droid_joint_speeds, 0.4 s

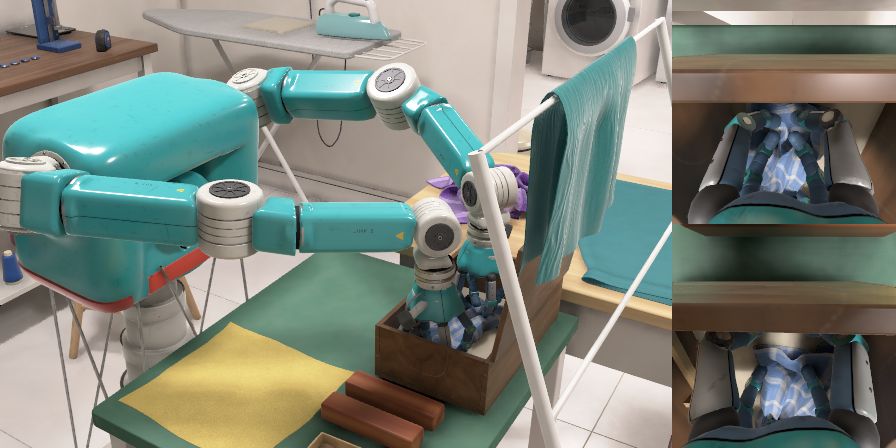R joints 97 2 -74 21 88 -84 -96, 608 -4 25, 6 0 -100, -69 72 -4, 63, tips 0 -37 123, 38 0 123, 0 39 123, -38 0 123. L joints 103 31 -108 53 -60 72 80, 610 161 23, 0 0 -100, 72 69 0, 21, tips 0 19 122, 13 0 121, 0 -15 122, -17 0 122. Torso joints 313. Base. Camera 1025 -934 737, -48 76 -44, 85 53 -1

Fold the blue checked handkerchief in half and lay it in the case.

[0.00, -0.01, 0.00, -0.02, 0.00, 0.00, -0.01, 0.46, 0.000, 0.000, 0.000, 0.000, 0.000, 0.000, 0.000, 0.000, 0.000, 0.000, 0.000, 0.000, 0.00, 0.00, 0.00, 0.01, 0.00, 0.00, 0.00, 0.50, 0.000, 0.038, 0.000, 0.050, 0.000, 0.000, 0.000, -0.047, -0.001, -0.038, 0.000, 0.002, 0.000, 0.000, 0.000, 0.000]
